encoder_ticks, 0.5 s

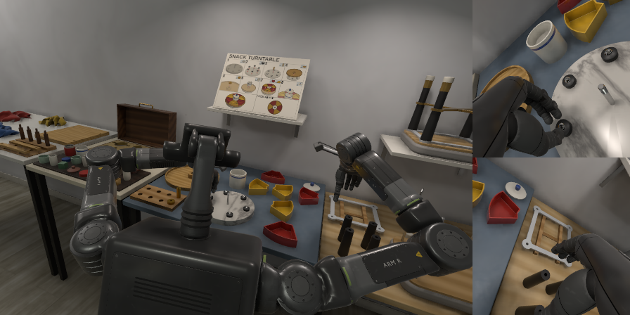R joints 145 69 -91 105 -101 97 -126, 539 -389 194, 0 0 -100, 92 -39 0, 96, tips 15 -12 123, 21 106 124, 4 106 125, -13 107 122, -28 104 102. L joints 126 36 -95 102 71 -71 60, 622 101 62, 1 0 -100, -98 18 -1, 11, tips 15 -33 124, 24 -59 125, 6 -60 126, -10 -40 66, -21 -39 60. Torso joints 80. Base. Camera -282 -138 594, 92 14 -37, 18 -98 8
3702,2832,1011,3240,894,3151,615,96,15,-12,123,21,106,124,4,106,125,-13,107,122,-28,104,102,3484,2462,969,3209,2861,1238,2727,11,15,-33,124,24,-59,125,6,-60,126,-10,-40,66,-21,-39,60,80,0,0,2048

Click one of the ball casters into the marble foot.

3702,2832,1011,3240,894,3151,615,96,15,-12,123,21,106,124,4,106,125,-13,107,122,-28,104,102,3482,2462,968,3210,2857,1239,2730,0,15,-37,124,24,-56,125,6,-56,126,-11,-40,66,-21,-40,60,80,0,0,2048
